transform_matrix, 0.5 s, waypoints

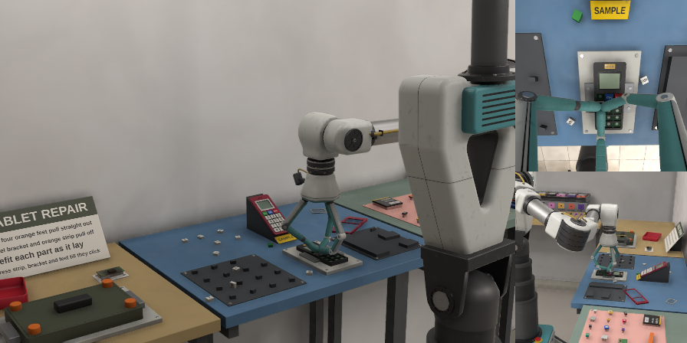R 441 -82 1, 0 0 -100, -57 -82 0, 1, tips 0 -7 168, 6 3 168, -7 3 167. Base. Camera -651 942 608, 76 -59 -26, -62 -79 -1
matrix: 0.824 -0.567 -0.001 0.441 -0.567 -0.824 -0.004 -0.082 0.002 0.004 -1.000 0.001; gripper: 0.001; thumb: 0.000 -0.007 0.168; index: 0.006 0.003 0.168; middle: -0.007 0.003 0.167
base: 0.000 0.000 0.000

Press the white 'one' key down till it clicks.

matrix: 0.824 -0.566 -0.002 0.440 -0.566 -0.824 -0.005 -0.082 0.001 0.005 -1.000 -0.022; gripper: 0.017; thumb: 0.000 0.015 0.152; index: -0.019 -0.011 0.148; middle: 0.018 -0.010 0.148
